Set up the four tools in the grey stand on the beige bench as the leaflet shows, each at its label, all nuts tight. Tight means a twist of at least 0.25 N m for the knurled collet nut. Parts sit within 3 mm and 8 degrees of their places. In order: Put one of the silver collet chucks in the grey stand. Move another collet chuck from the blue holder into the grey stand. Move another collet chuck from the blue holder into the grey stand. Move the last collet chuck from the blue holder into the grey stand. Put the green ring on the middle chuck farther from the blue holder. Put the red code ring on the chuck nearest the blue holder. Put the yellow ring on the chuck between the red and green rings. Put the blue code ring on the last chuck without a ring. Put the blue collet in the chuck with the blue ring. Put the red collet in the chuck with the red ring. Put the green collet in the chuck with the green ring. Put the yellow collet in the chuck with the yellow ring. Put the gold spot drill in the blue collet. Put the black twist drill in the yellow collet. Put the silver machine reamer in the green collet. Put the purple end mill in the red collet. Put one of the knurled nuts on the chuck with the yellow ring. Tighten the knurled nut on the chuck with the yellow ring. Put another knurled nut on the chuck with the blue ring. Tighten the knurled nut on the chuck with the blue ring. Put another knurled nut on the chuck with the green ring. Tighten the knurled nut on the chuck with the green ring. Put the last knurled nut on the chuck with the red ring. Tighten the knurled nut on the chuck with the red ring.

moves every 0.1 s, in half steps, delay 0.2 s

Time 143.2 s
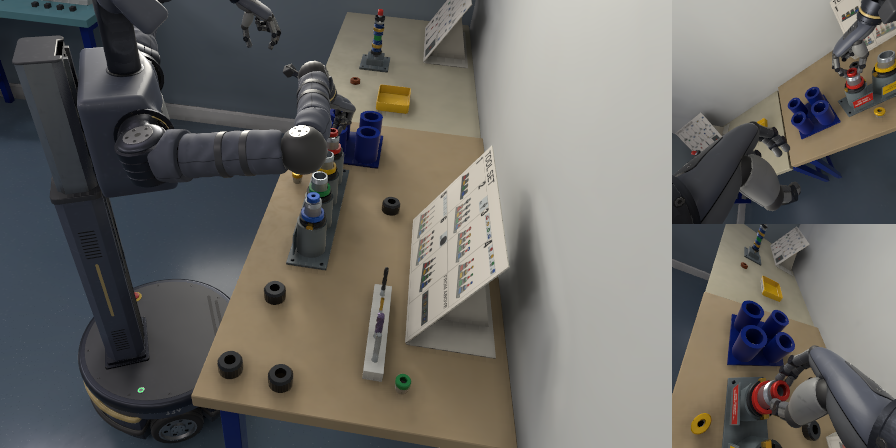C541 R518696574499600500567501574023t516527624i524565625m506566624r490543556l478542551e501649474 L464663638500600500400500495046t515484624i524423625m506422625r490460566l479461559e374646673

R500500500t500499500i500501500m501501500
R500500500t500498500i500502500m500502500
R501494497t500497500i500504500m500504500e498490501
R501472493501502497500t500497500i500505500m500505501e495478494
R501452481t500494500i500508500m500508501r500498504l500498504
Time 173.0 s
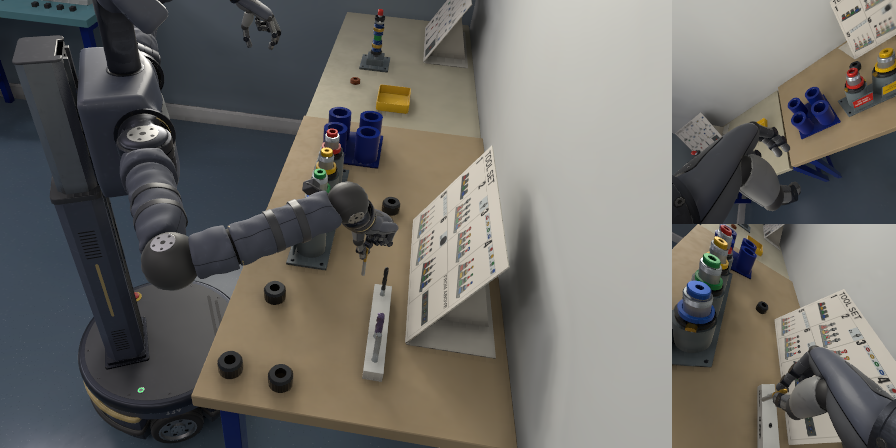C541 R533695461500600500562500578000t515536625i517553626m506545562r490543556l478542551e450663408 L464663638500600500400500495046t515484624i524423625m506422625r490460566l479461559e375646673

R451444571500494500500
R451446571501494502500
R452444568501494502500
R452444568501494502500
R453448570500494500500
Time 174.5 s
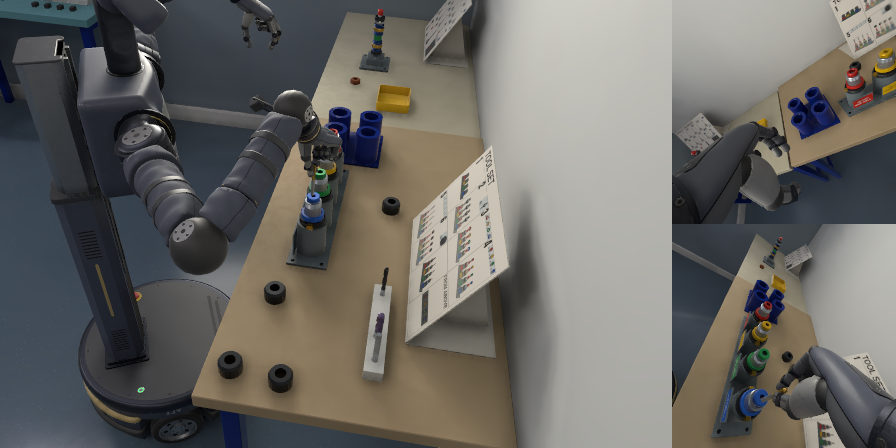C541 R507677500500600500553500585000t516537624i517553626m506545562r490543556l478542551e461659414 L464663638500600500400500495046t515484624i524423625m506422625r490460566l479461559e375646673

R501504502509500495500
R501506502507500496500
R500510500
R500518500
R500524500
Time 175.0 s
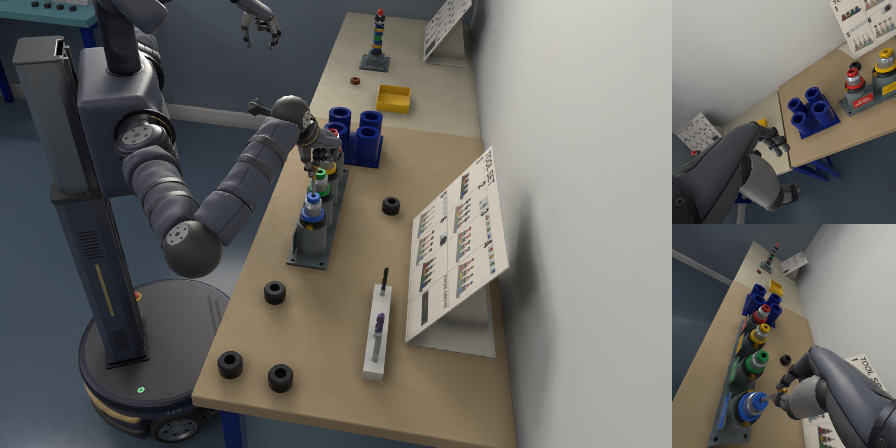C541 R507678500502600504553495584000t516537624i517553626m506545562r490543556l478542551e458660412 L464663637500600500400500495046t515484624i524423625m506422625r490460566l479461559e375646673

R500528500
R500530500
R498526501
R500518500
R500508500
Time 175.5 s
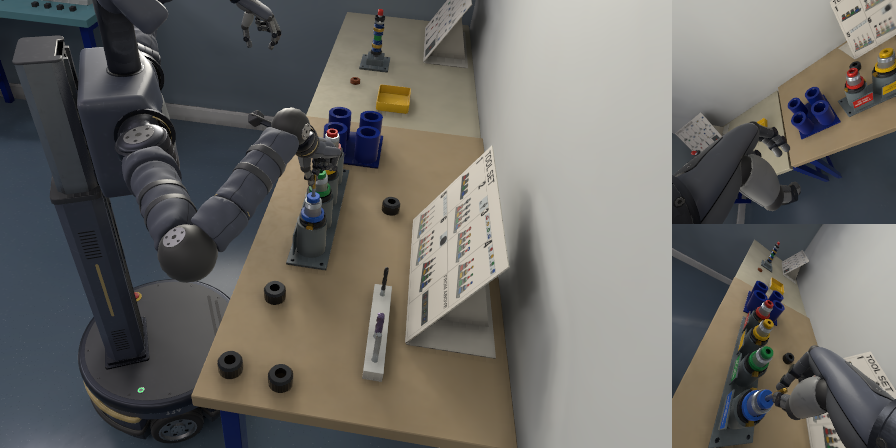C541 R507686500502600504553495584000t516537624i517553626m506545562r490543556l478542551e456661411 L464663638500600500400500495046t515484624i524423625m506422625r490460566l479461559e375646673

hold
hold
Rt501506498i501494498
R500498500t501500500i500499500
Rt500498500i500501500
R500492500t500497500i500502500
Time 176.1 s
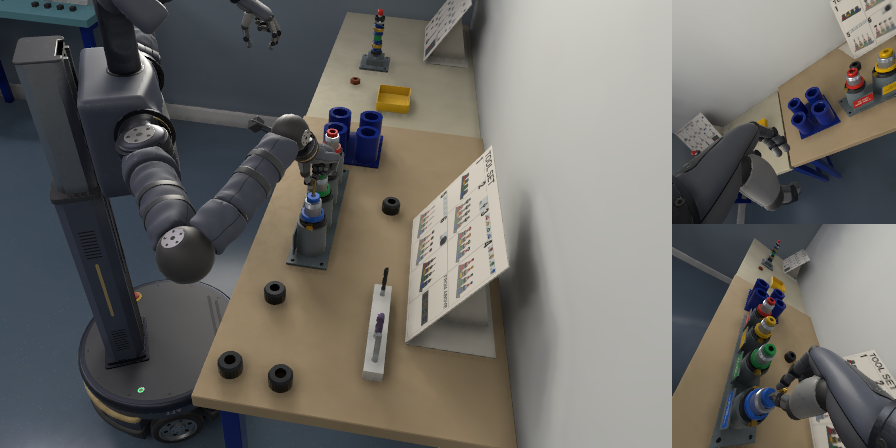C541 R507687500502600504553495584000t516536625i516554626m506545562r490543556l478542551e456662411 L464663638500600500400500495046t515484624i524423625m506422625r490460566l479461559e375646673

R500470500496500502500t500497500i500504500
R504452495495502503500t500494499i498515500m500499503r500499502l500499501
R524460476495506503500t500492500i498517499m500499507r500496503l500500503
R547480455495506503500t500496500i499510498m500499506r500499505l500499504
R561502439496506502500i500502499m500500503r500499503
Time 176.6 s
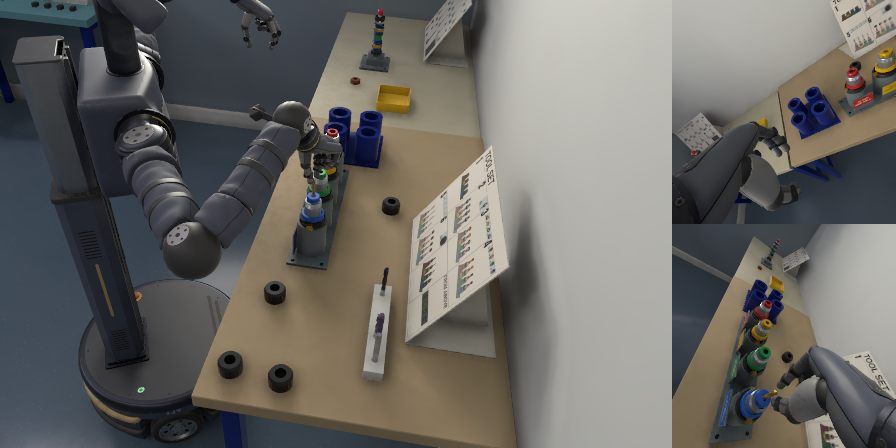C541 R509679498501600501555498583010t516529624i515564626m506544566r490542558l478541552e459660412 L464663638500600500400500495046t515484624i524423625m506422625r490460566l479461559e375646673

R566518432498506501500m500500502r500501505l501498505
R567526429500506500500m500500502l501498503
R567526429499506498500t499500500m500500502r500501503l501499503
R568526431499508498500m500500502r500500502
R568528431500508500500m500500502l500500501
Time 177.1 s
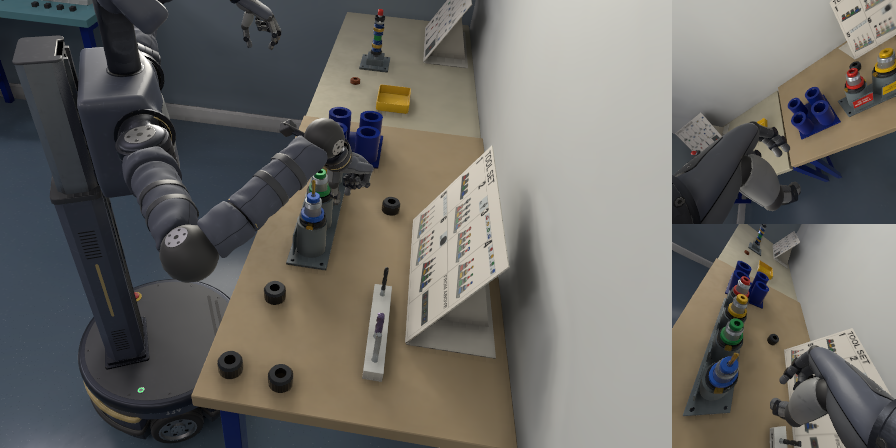C541 R527683480500600500560500580012t516527625i516566625m506543570r490541564l479539558e457662411 L464663638500600500400500495046t515484624i524423625m506422625r490460566l479461559e375646673

R568530431500508500500m500500502l500500501
R566532432499508498500m500500502r500499501
R555546445499506498500m500500502
R541558458499506498500
R525564474
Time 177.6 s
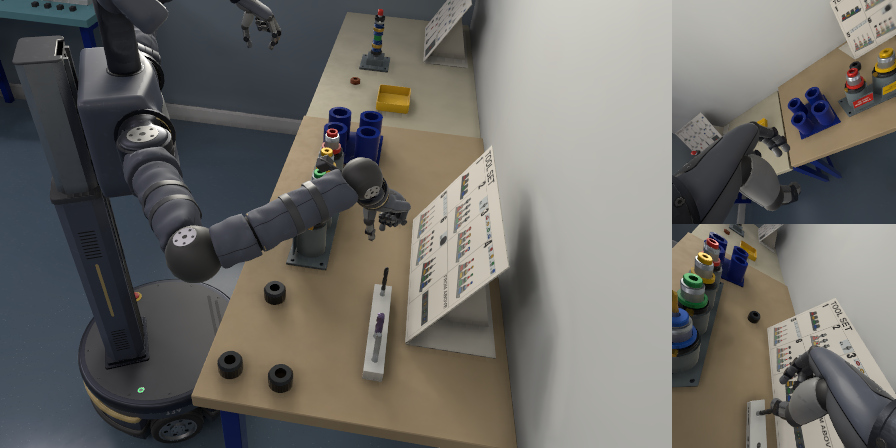C541 R544693462499600501565500576012t515527624i516566625m506543573r490540566l478539560e460663413 L464663638500600500400500495046t515484624i524423625m506422625r490460566l479461559e375646673

R511560487499504498500
R503536496
hold
hold
hold
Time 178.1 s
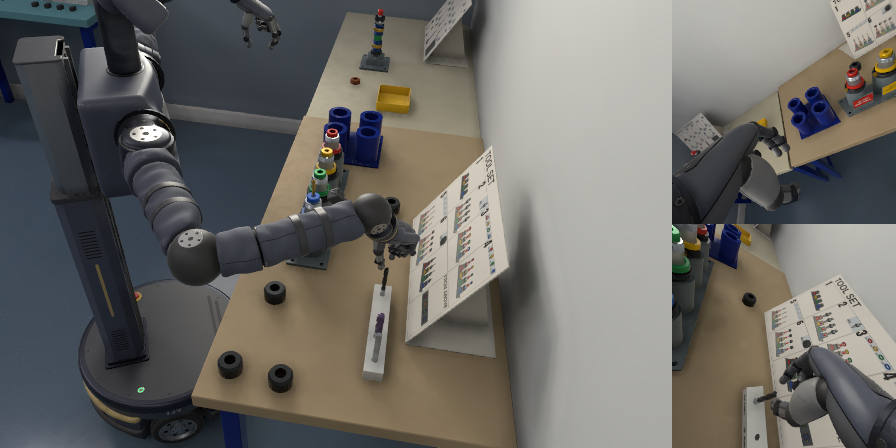C541 R548705458500600500567500574012t515527624i516566625m506543574r490540566l478539560e459664413 L464663637500600500400500495046t515484624i524423625m506422625r490460566l479461559e375646673

R503516496
R503532494
R503540496
R500538500
R498524501
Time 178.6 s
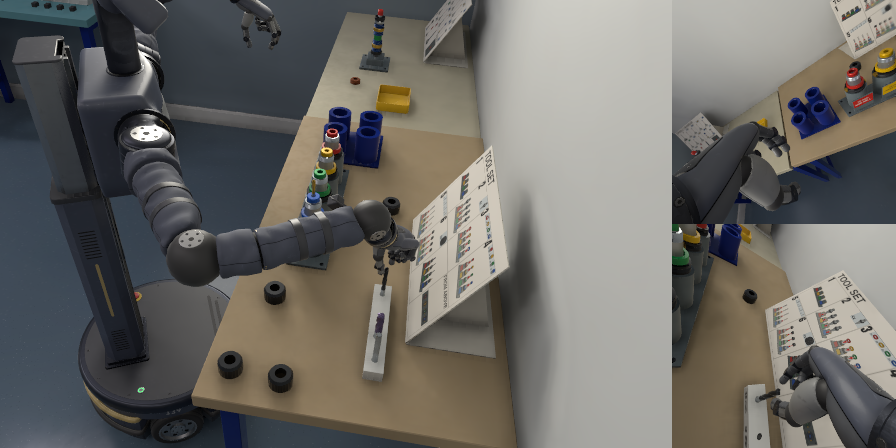C541 R548710457500600500567500574012t515527624i516566625m506543574r490540566l478539560e459665413 L464663638500600500400500495046t515484624i524423625m506422625r490460566l479461559e375646673

hold
hold
Rt500505500i500496500
Ri500495500
Rt500505500i500495500
Rt500505500i500495500
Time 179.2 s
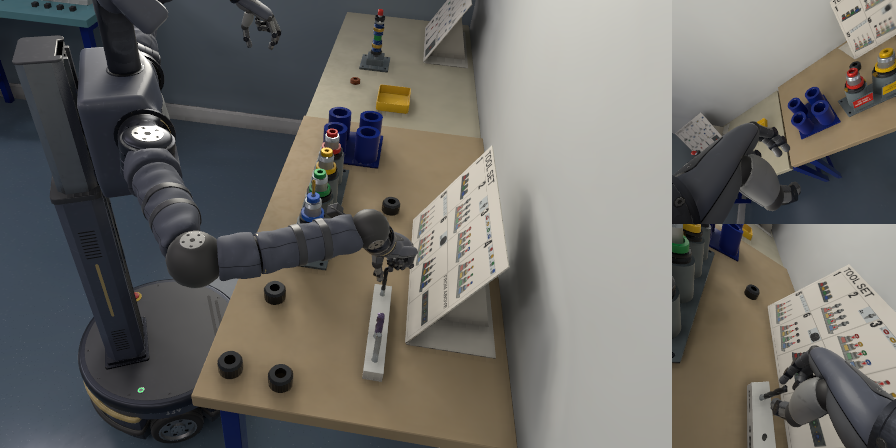C541 R548713458500600500567500574009t515530625i516564626m506543574r490540566l478539560e459665412 L464663638500600500400500495046t515484624i524423625m506422625r490460566l479461559e375646673

Rt500505500i500495500
Rt500505500i500495500
Rt500505500i501494500
Rt501503499i501496499
Rt501508497i502492497m500500498r500500498l500500498
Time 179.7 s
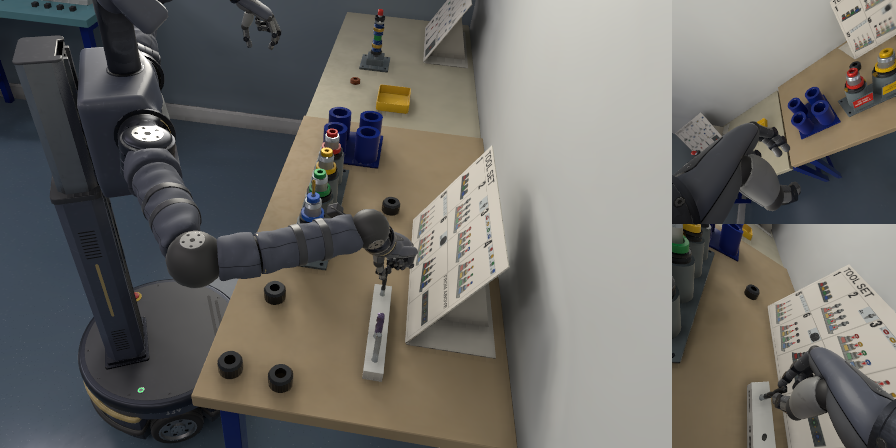C541 R548713458500600500567500574000t515536625i516558626m506543574r490540566l478539560e459665412 L464663638500600500400500495046t515484624i524423625m506422625r490460566l479461559e375646673

Rt501511496i502490496m500500497r500500497l501500497
Rm500500497r500500497
Rt501511496i501489496m500500497r500500497l501501497
Rt501508498i501492498m500500497r500500497
Rt500505499i500495499m500500497r500500497l500500498
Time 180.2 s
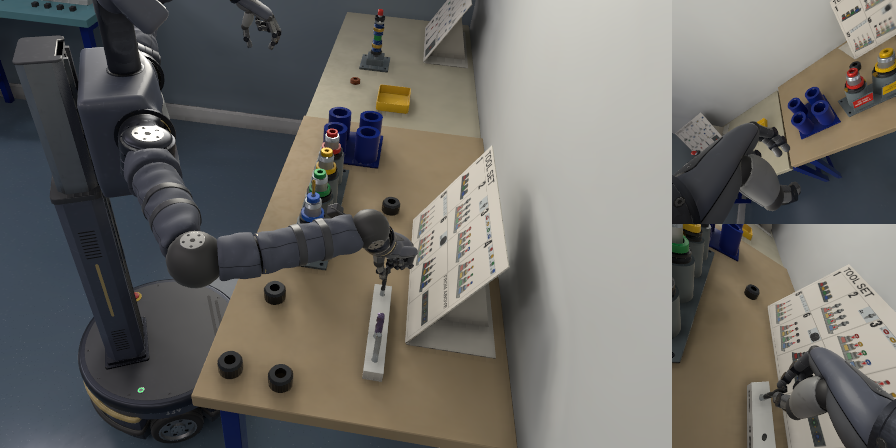C541 R548713458500600500567500574000t515537624i517557626m506543571r490540563l479539557e459665412 L464663638500600500400500495046t515484624i524423625m506422625r490460566l479461559e375646673

Rm500500497r500501498l500501498
Rt501506498m500501498
Ri501494498m500501500l500501500
hold
hold
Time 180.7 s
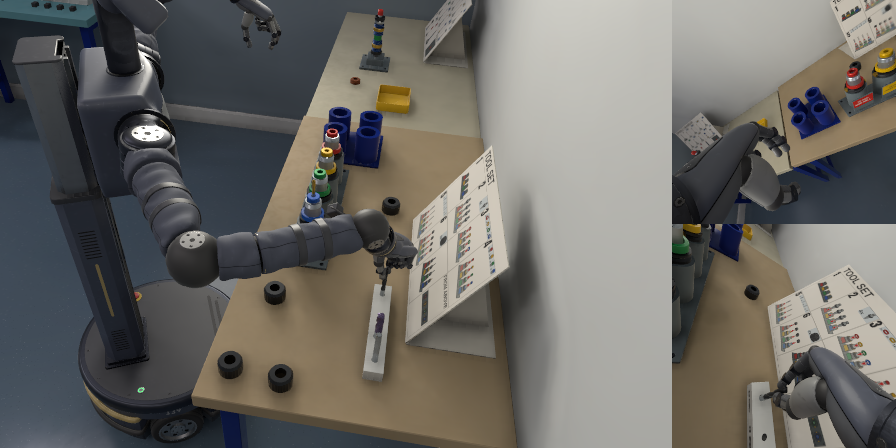C541 R548713458500600500567500574000t515536624i516557626m507544567r490541560l478541554e459665412 L464663638500600500400500495046t515484624i524423625m506422625r490460566l479461559e375646673

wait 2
R500498500
R500496500
R500490500
R500484500
R500474500
R500460500e505490502
R500446504t501507498i501493498e505488502
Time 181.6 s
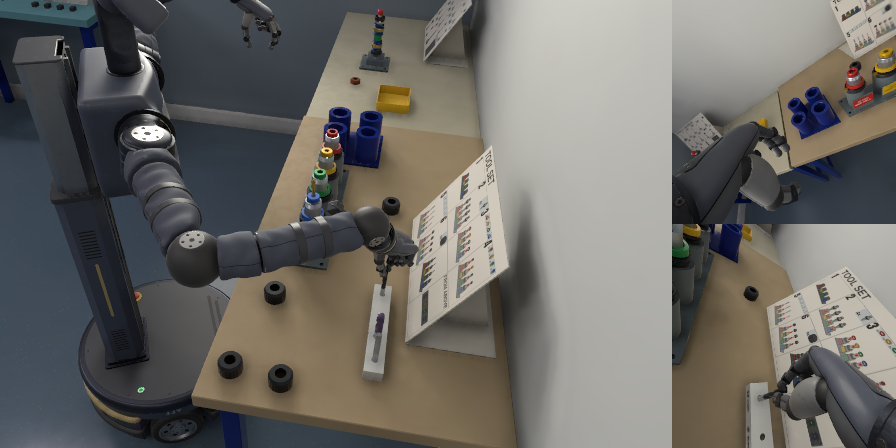C541 R548710458500600500567500574000t515536624i516557626m507544567r490541560l478541554e459665412 L464663638500600500400500495046t515484624i524423625m506422625r490460566l479461559e375646673

R496438509t501508498i501492497m500500499e506488503 Le499498498
R490438521t501509498i501491497m500500498r499501499l500500499
R488442533t501510497m500500497r499501498l500500498
R482450552t502511497i502490497m500500497l500501498
R475454569t502511496i502489496r500501498l500501498
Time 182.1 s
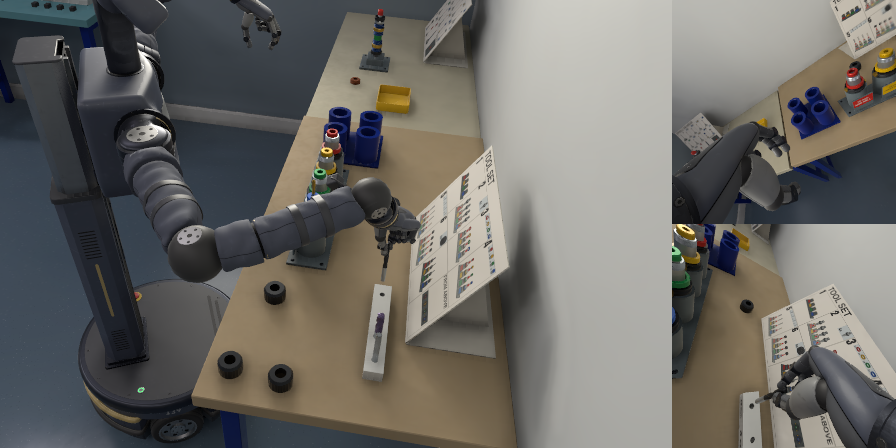C541 R547694462501600500567500574000t515536625i516556626m507545566r490542559l478541553e460662413 L464663637500600500400500495046t515484624i524423625m506422625r490460566l479461559e374646673

R468458582m500500498r500501498
R466462587t501508498i501492497
R467464589i501492497
R466464587
R466464590t501509497m500500501e533480525
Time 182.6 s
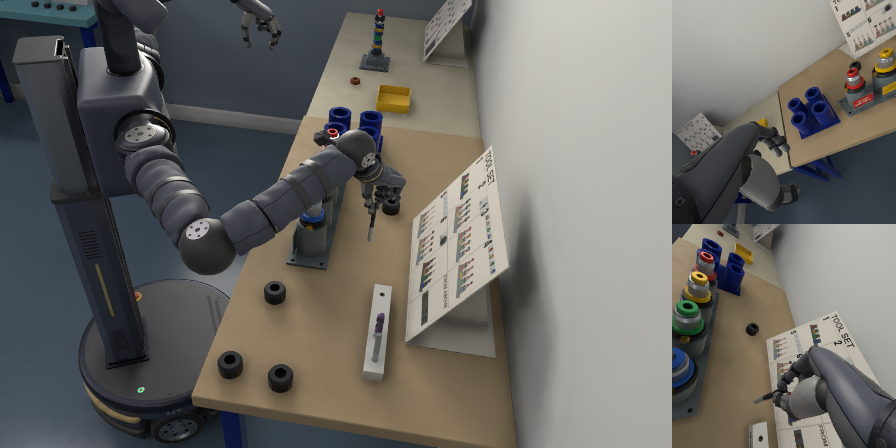C541 R539683484501600500567500574000t515536625i516556626m507545563r490543556l478542551e466660417 L464663638500600500400500495046t515484624i524423625m506422625r490460566l479461559e374646673

R466464590r500500501e539476532
R467464589e541478535
R467464589t501510497i501490497e544476542
R466464587t502511496i502489496m500500499r500500499e545474547
R465464588e542468550
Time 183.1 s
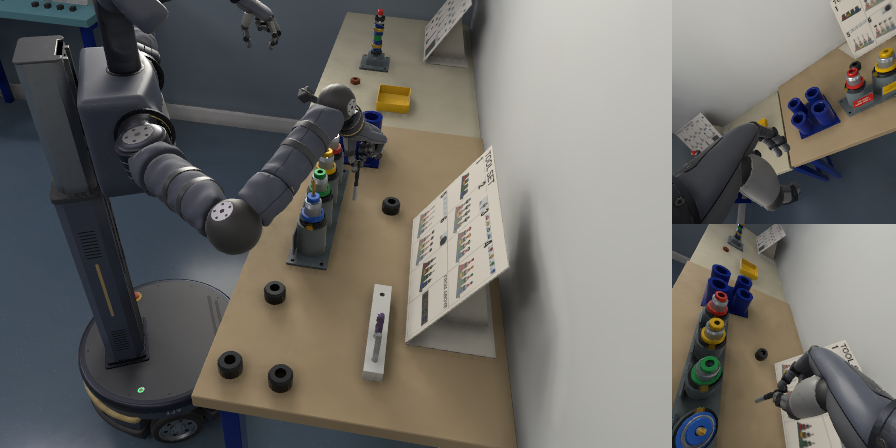C541 R530673508500600500567500574000t515537624i516557626m507545564r490543557l478542551e477655425 L464663638500600500400500495046t515484624i524423625m506422625r490460566l479461559e374646673

R465464588e542468555
R466464590t501511497r500501499e541464562
R467464589t501509498i501491497e537460567
R468468586t500506498i500494498m500500501r500500501
R469486584t501508498i501493498l501499501
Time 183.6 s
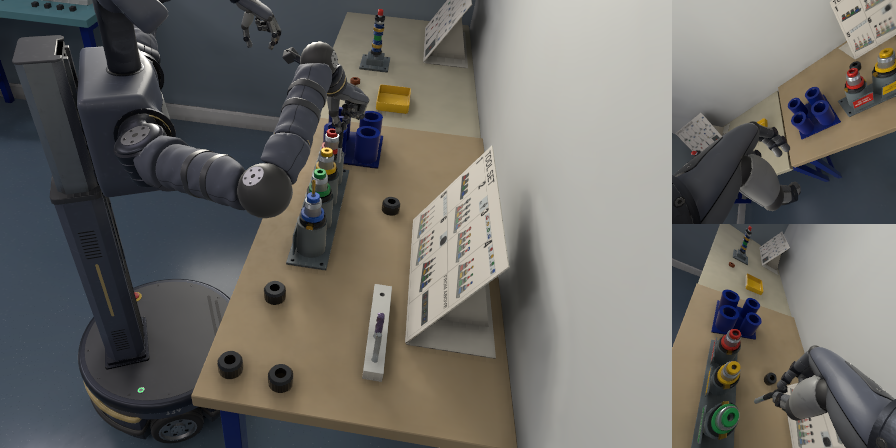C541 R520664533500600500567500574000t516537625i516556626m507545563r490543556l478542551e488645441 L464663638500600500400500495046t515484624i524423625m506422625r490460566l479461559e374646673

R472508576t501509497i501492497
R480534549t501510497i501491497
R491548522t501510497i501489496r500500499l500500499
R498536505i502489496m500500499l500501499
Rt501509497i501490497
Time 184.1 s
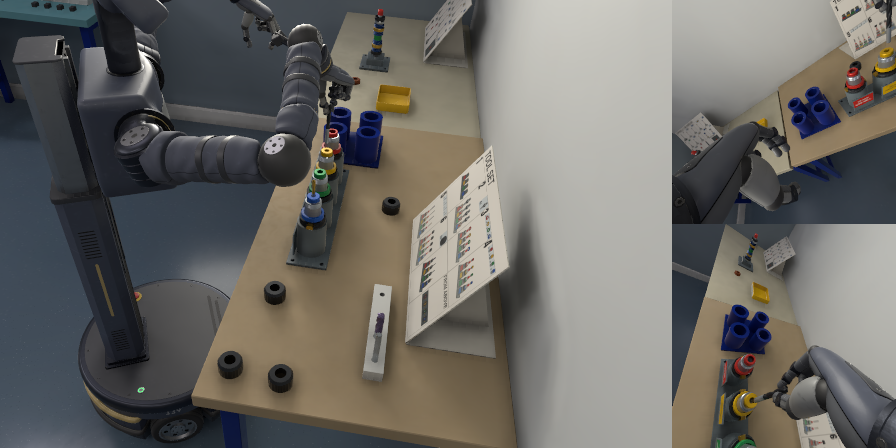C541 R514668549500600500567500574000t515537624i516557626m507545564r490543557l478541552e494643453 L464663638500600500400500495046t515484624i524423625m506422625r490460566l479461559e374646673

Rt501506498i501494498
Rt501505499i501495499m500500502r500500502l501499502
Rm500500503r500499503
R501502497503500501500m500499503l500499503
R501504497504500500500i501494498m500499502
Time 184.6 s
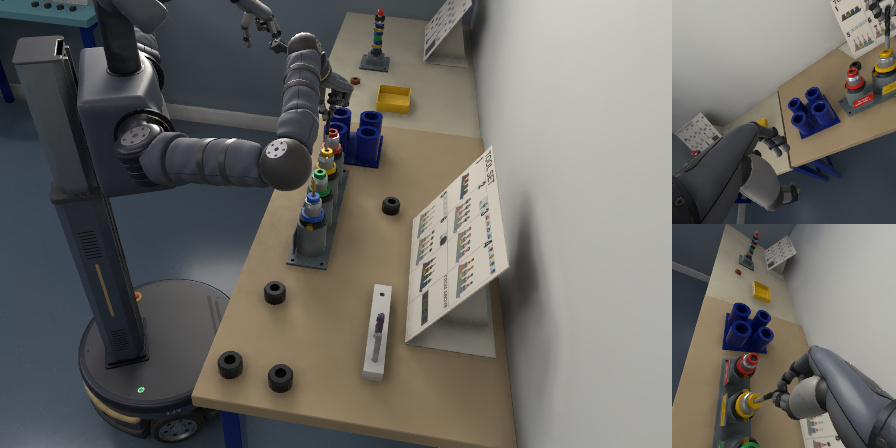C541 R514670549500600500567500574000t516536625i516557626m507545565r490542559l479541553e494644453 L464663638500600500400500495046t515484624i524423625m506422625r490460566l479461559e374646673

R499506498
R499510498502500499500
R500518500e498504492
R500524500e499506494
R500528500e501510497
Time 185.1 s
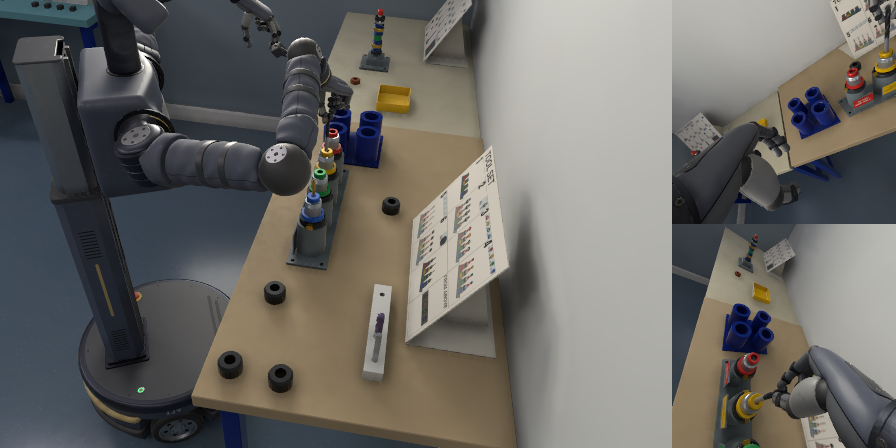C541 R514673549501600502567498574000t516536625i516557626m507544567r490542559l478541554e494646451 L464663638500600500400500495046t515484624i524423625m506422625r490460566l479461559e374646673

R500530500e500510496
R500524500e500510496
R499516498
R499508498
R500502500
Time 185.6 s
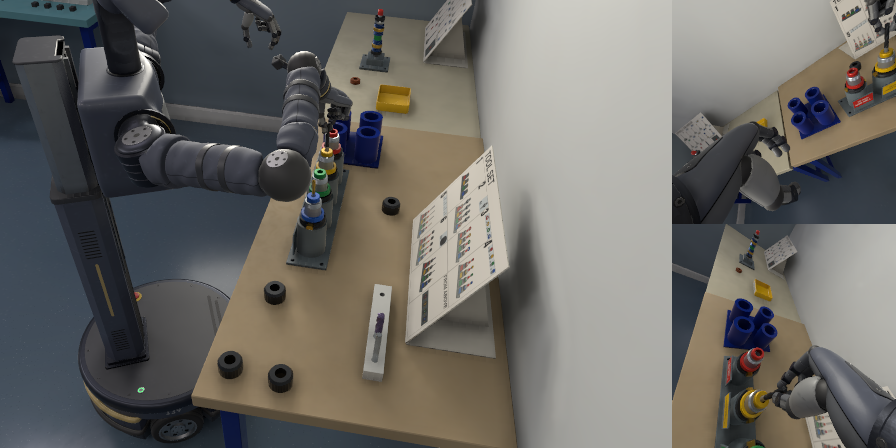C541 R514679549501600502567498574000t516536625i516557626m507544567r490542559l478541554e494648450 L464663638500600500400500495046t515484624i524423625m506422625r490460566l479461559e374646673

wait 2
Rt500504499i500496499m500500501r500500501
R500498500t500501500i500499500r500500501
R500496500t500499500i500501500m500500499r500500499
R500492500t500498500i500502500m500500499r500500499
R498470501t500497500i500503500
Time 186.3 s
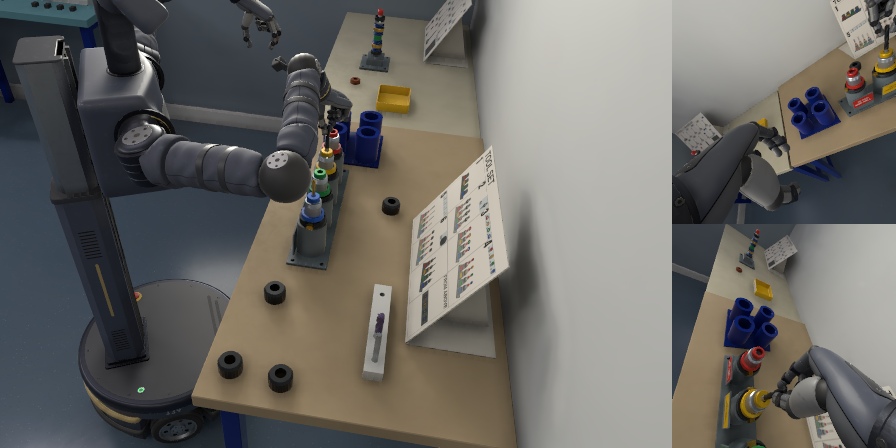C541 R514679549501600502567498574000t515536625i516558626m507544567r490542560l478541554e494648450 L464663638500600500400500495046t515484624i524423625m506422625r490460566l479461559e374646673

R499444498498500501500t500495500i499505500
R502430486496500502500t500492499i499508499m500500502r500500502l500500502
R505432470496500500500
R511458443
R516490417498500501500t500499500m499500502r500500502l500500502e470512437
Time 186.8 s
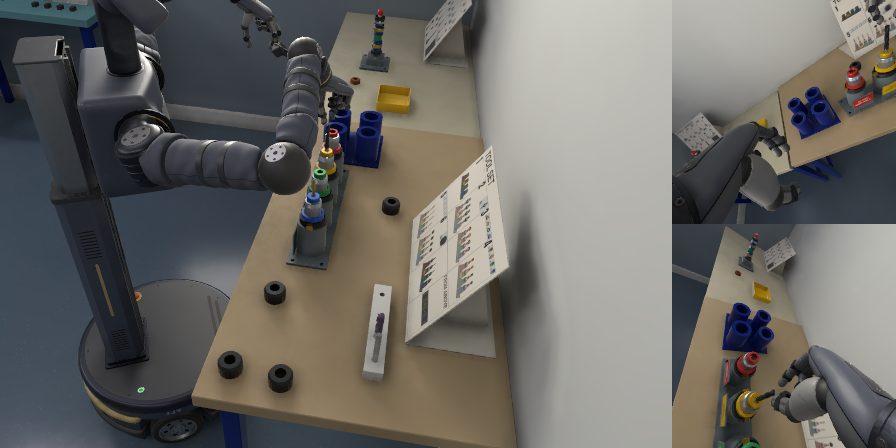C541 R515667547500600501567499574010t515529625i515564625m507544568r490541560l478541555e493643451 L464663638500600500400500495046t515484624i524423625m506422625r490460566l479461559e374646673

R520516404e460524424
R521526401m500500502r500500502
R519530402m500500502r500500502l501500501
R520530404m500500502
R518530405m500500502r500500502
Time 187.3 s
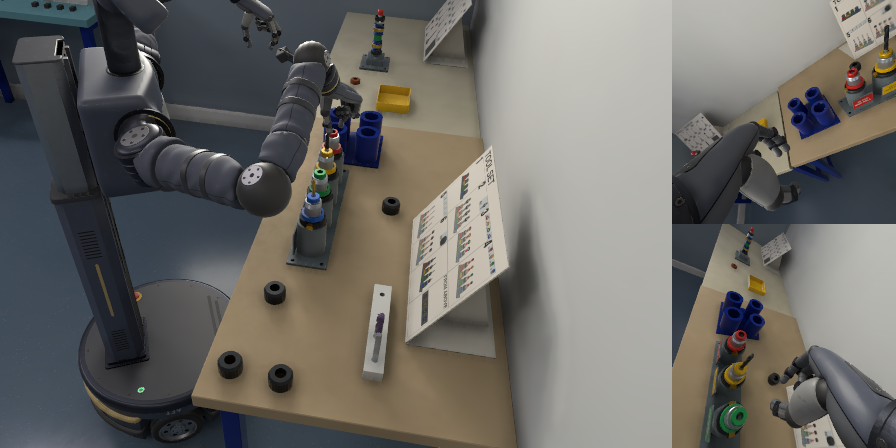C541 R519668524500600500567500574013t515527624i515567625m506543570r490541563l478541558e482650431 L464663637500600500400500495046t515484624i524423625m506422625r490460566l479461559e374646673

R519530402m500500502r500499501l500499501
R519530402m500500502r500499501
R519530402m500500502r500499501
R519530402
R519530402
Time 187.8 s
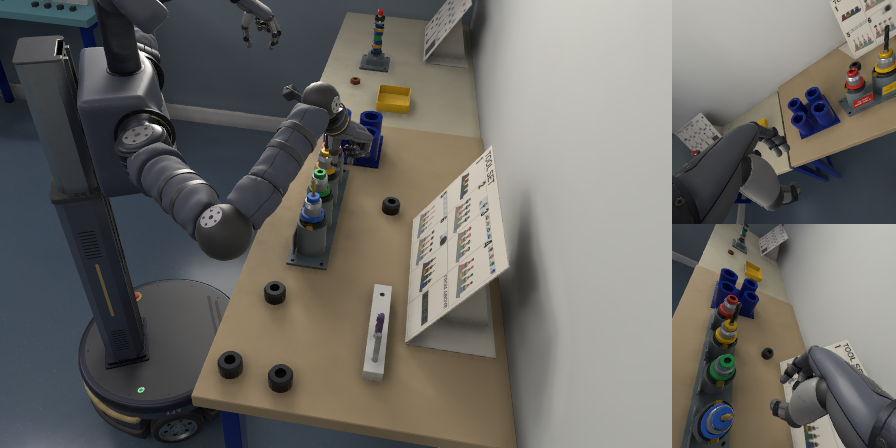C541 R525676497500600500567500574013t515527624i515567625m506543573r490541565l478540559e466659416 L464663637500600500400500495046t515484624i524423625m506422625r490460566l479461559e374646673

R519530402
R520530404
R520530404
R519528402
R519530402
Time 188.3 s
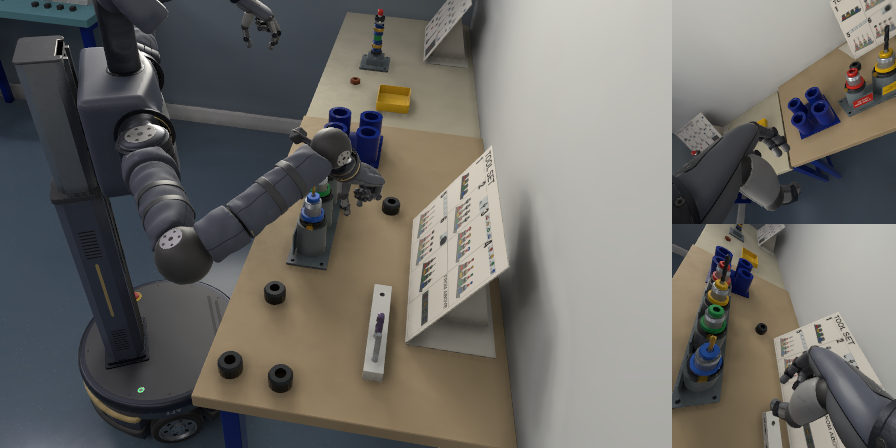C541 R530684470500600500567500574013t515527624i515567625m507543574r490540566l478539559e452662409 L464663638500600500400500495046t515484624i524423625m506422625r490460566l479461559e374646673

R519530402
R520530404
R520530404
R519530402
R517530403
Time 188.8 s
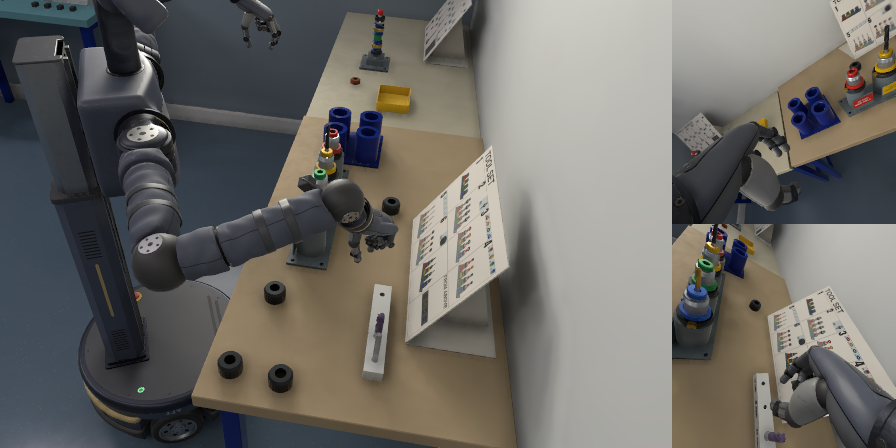C541 R535693443500600500567500574013t515527624i515567625m507543574r490540566l478539559e446663407 L464663638500600500400500495046t515484624i524423625m506422625r490460566l479461559e374646673

R518530405
R518532409
R514538432
R508540460
R504526482
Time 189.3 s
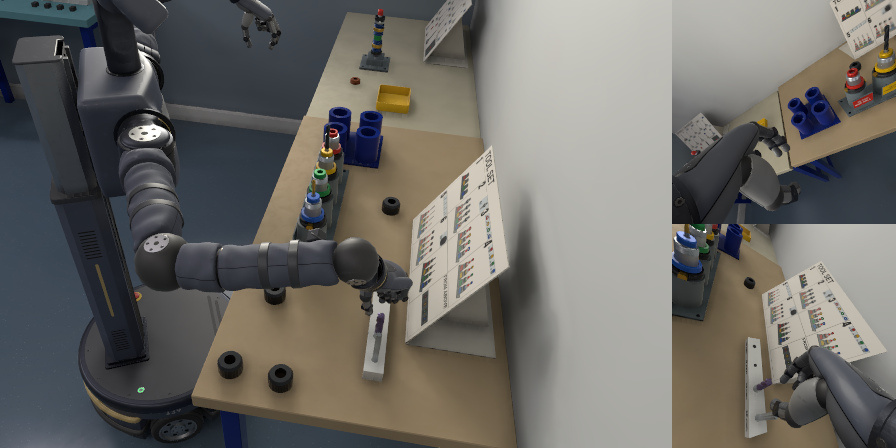C541 R540701417500600500567500574013t515527624i515567625m507543574r490540566l478539559e450663408 L464663637500600500400500495046t515484624i524423625m506422625r490460566l479461559e374646673

hold
hold
hold
R499518498
R498536496
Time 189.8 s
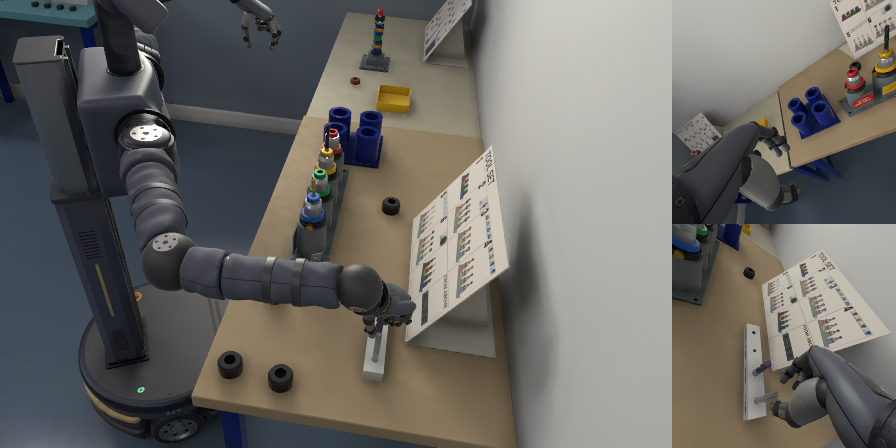C541 R541706414500600500567500574013t515527624i515567625m507543574r490540566l478539559e450663408 L464663638500600500400500495046t515484624i524423625m506422625r490460566l479461559e374646673

R498540496
R499536498
R499522498
hold
hold
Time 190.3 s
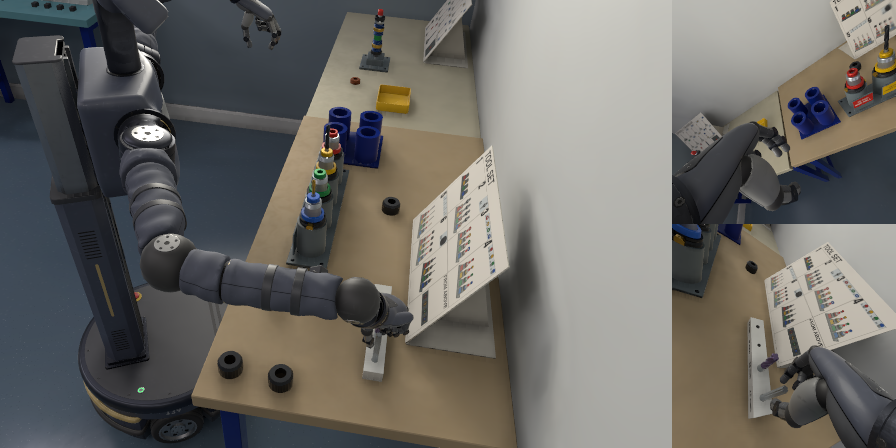C541 R540715413500600500567500574013t515527624i515567625m507543574r490540566l478539559e450664408 L464663637500600500400500495046t515484624i524423625m506422625r490460566l479461559e374646673

Rt500504500i500497500
Rt500505500i500496500
Rt500505500i500496500
Rt500504500i500496500
Rt499504500i500496500
Rt499504500i500496500
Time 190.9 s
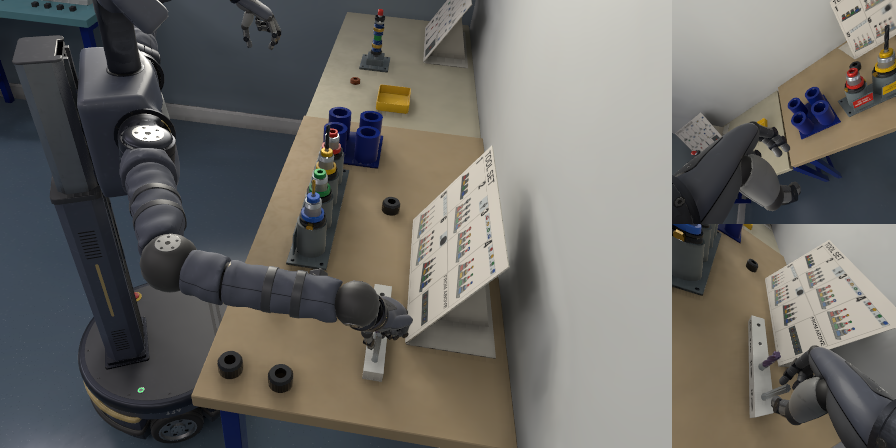C541 R541715413500600500567500574007t515532624i515564625m507543574r490540566l478539559e450664408 L464663638500600500400500495046t515484624i524423625m506422625r490460566l479461559e374646673

Rt500504500i501495500
Rt500504500i500495500
Rt500501500i500499500
Rt501505498i501496498m500500499r500500499
Rt501509497i501492497m500500497r500500497l501500497
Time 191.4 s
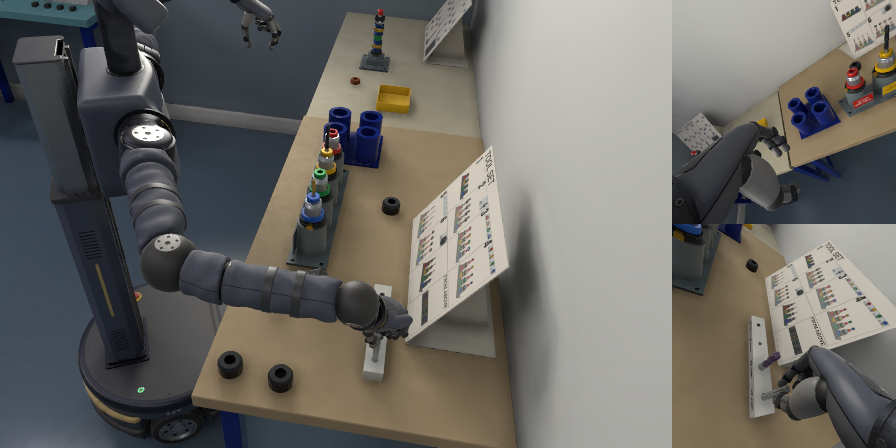C541 R540715413500600500567500574001t515535625i516559626m507543574r490540566l478539559e450664408 L464663638500600500400500495046t515484624i524423625m506422625r490460566l479461559e374646673

hold
Rt501509497i501491497m500500497r500500497
Rm500500497r500500497l501500498
Rm500500497l500500498
Rm500500497r500500497l500500498
Rt501509497m500500497r500500497l500500498
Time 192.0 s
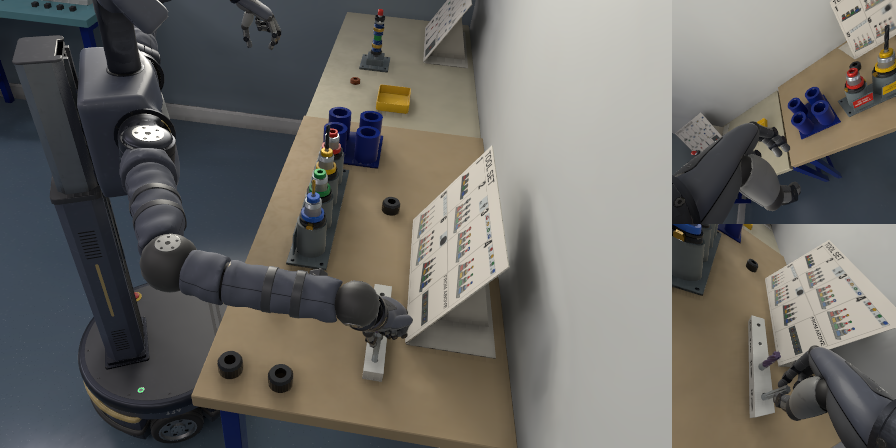C541 R541715413500600500567500574000t515537624i516558625m507543569r490540561l479540555e450664408 L464663638500600500400500495046t515484624i524423625m506422625r490460566l479461559e374646673

Rm500500497l500501498
Rm500500497r500501498l500501498
hold
Ri502491497m500501498r499501499l500501499
hold
Rm500501498r499501499l500501499
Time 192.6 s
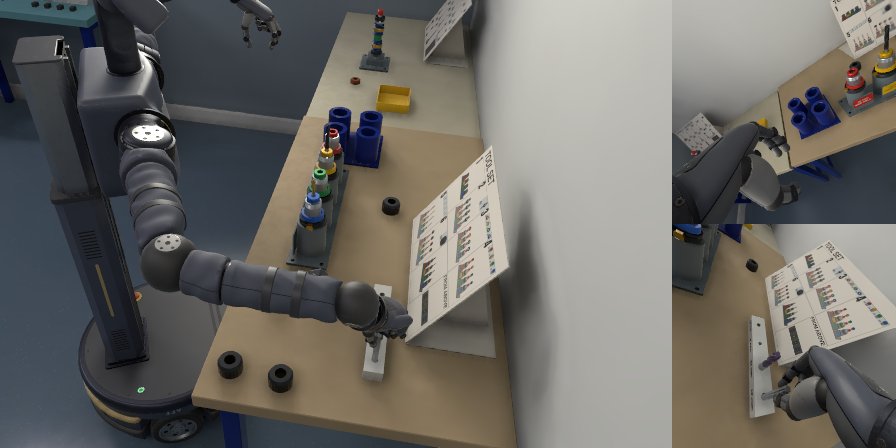C541 R541715413500600500567500574000t515537624i516558625m507544564r490541557l478541552e450664408 L464663638500600500400500495046t515484624i524423625m506422625r490460566l479461559e374646673

R500498500
R500496500
R500490500r500502499
R500484500
R498472501
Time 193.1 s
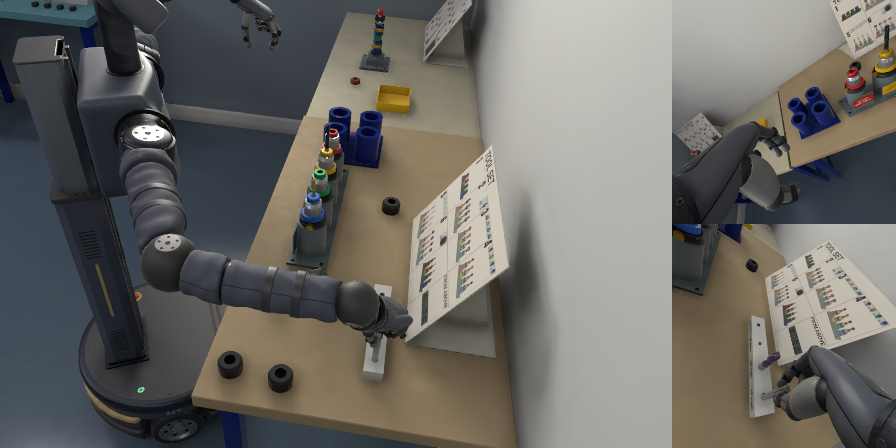C541 R541714413500600500567500574000t515537624i517558625m507545563r490542556l478542551e450664408 L464663638500600500400500495046t515484624i524423625m506422625r490460566l479461559e374646673

R498460501
R499444503
R500434504
R497432511
R496432518
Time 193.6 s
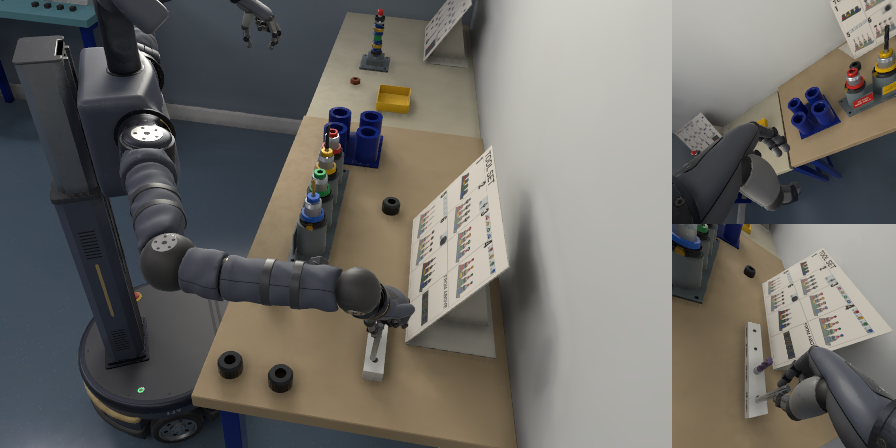C541 R540703413500600500567500574000t515537624i517558625m507545563r490543556l478542551e450663408 L464663637500600500400500495046t515484624i524423625m506422625r490460566l479461559e374646673

R492436529
R489442540
R485450553
R482456566
R479462581
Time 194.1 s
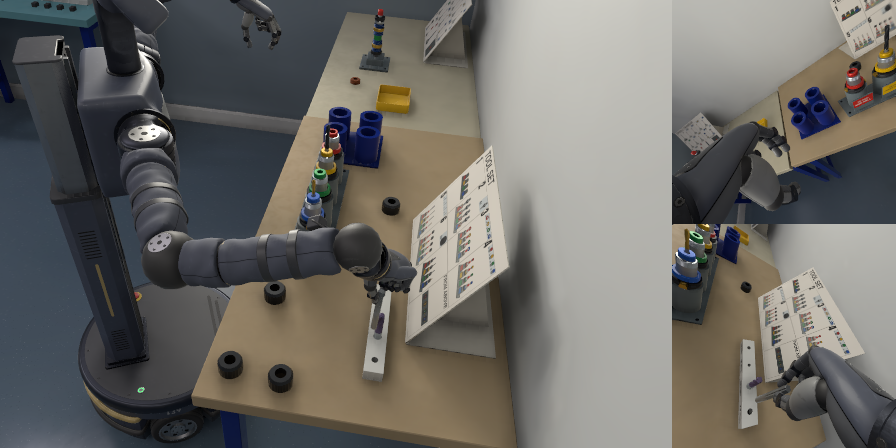C541 R538686421500600500567500574000t515537624i517558625m507545563r490543556l478542551e450662408 L464663637500600500400500495046t515484624i524423625m506422625r490460566l479461559e374646673

R474468593
R472474598
R472476598
R473476600
R475476599
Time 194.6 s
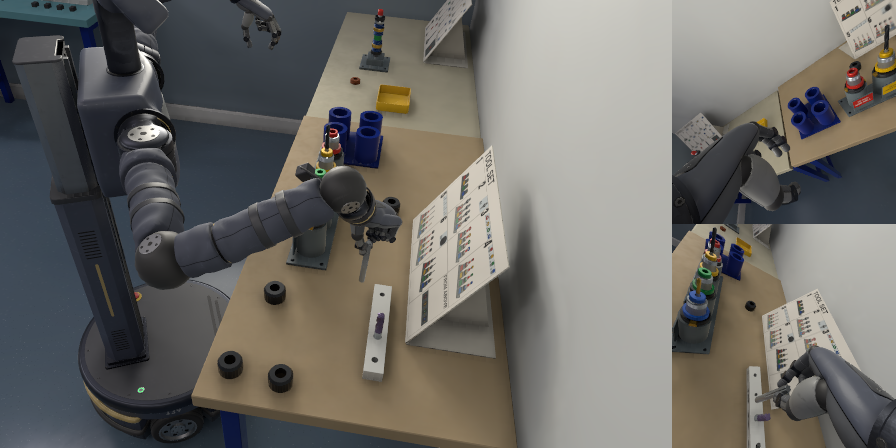C541 R532677445500600499567501574000t515537624i517558625m507545563r490543556l478542551e449662408 L464663638500600500400500495046t515484624i524423625m506422625r490460566l479461559e374646673

R474476597
R472476598
R472476598t502509498
R473476600e542488521 Le502500499
R475476599
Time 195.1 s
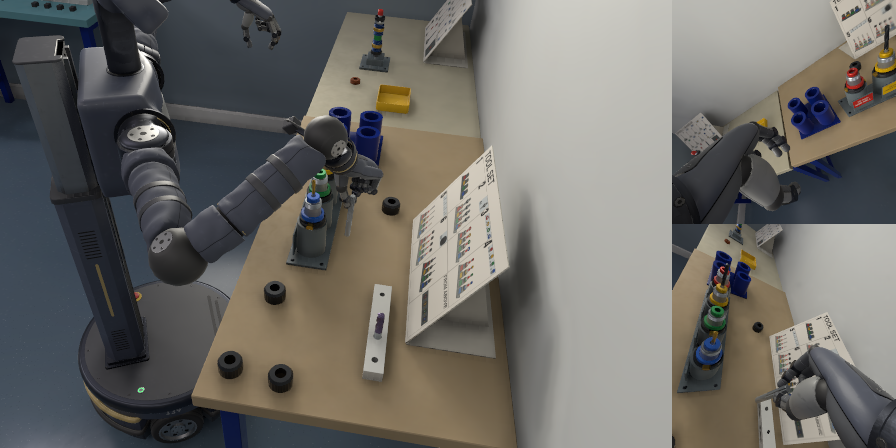C541 R525671472500600499567501574000t515537624i517558625m507545563r490543556l478542551e457661411 L464663638500600500400500495046t515484624i524423625m506422625r490460566l479461559e374646673

R474474597
R472476598
R472476598
R472476598
R474480597e556468556
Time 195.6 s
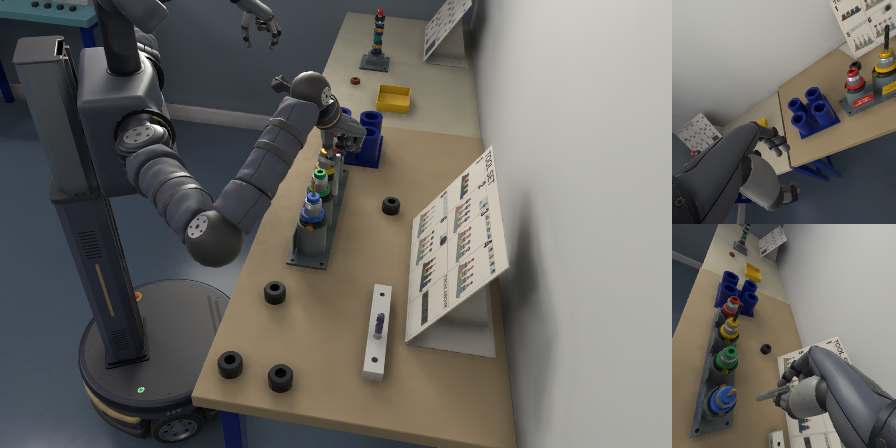C541 R517665499500600499567500574000t516537624i517558625m507545563r490543556l478542551e472656421 L464663638500600500400500495046t515484624i524423625m506422625r490460566l479461559e374646673

R475498592
R478518579
R486542550
R493554522
R497536506
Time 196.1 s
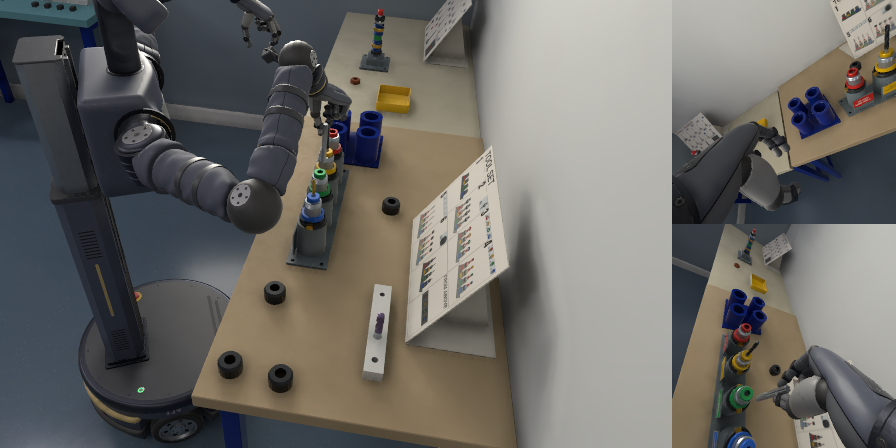C541 R511666524500600499567501574000t516537625i517558625m507545563r490543556l478542551e484652434 L464663638500600500400500495046t515484624i524423625m506422625r490460566l479461559e374646673

hold
R500500500
hold
hold
R500500500497500499500
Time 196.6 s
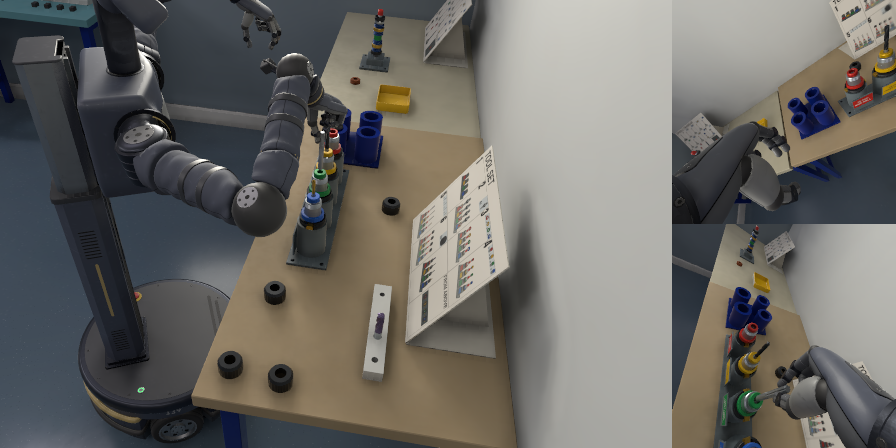C541 R510671525500600500567500574000t516537625i517558625m507545563r490543556l478542551e484654433 L464663638500600500400500495046t515484624i524423625m506422625r490460566l479461559e374646673

R498504501495500498500
R498506501
R498510501
R500518500
R500524500
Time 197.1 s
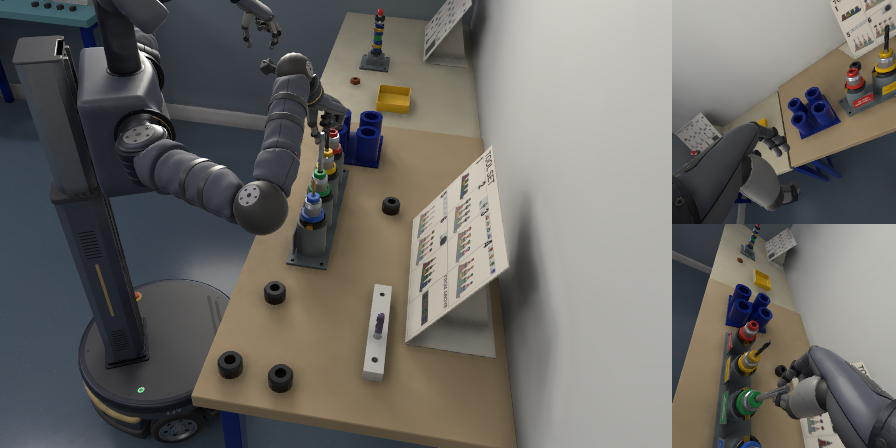C541 R510672525501600497567502574000t516537625i517558625m507545563r490543556l478542551e484654434 L464663638500600500400500495046t515484624i524423625m506422625r490460566l479461559e374646673

R500528500
R500530500
R500524500
R499518498
hold
